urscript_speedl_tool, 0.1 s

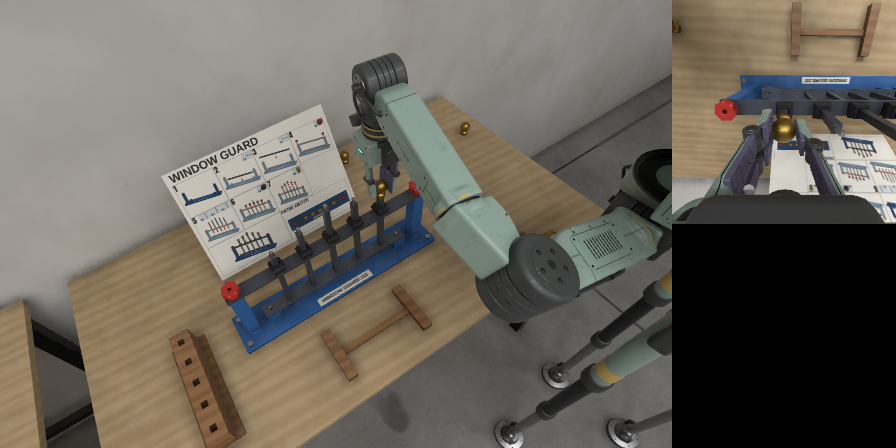R 33 611 555, 0 100 1, -85 0 -53, 27. Base. Camera 874, -8 80 60, 100 9 0

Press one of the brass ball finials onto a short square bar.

speedl(in_tool([0.000, 0.001, -0.040, 0.00, 0.00, 0.00]), a=5)
rq_move(255)
set_base([0.000, 0.000, 0.00])
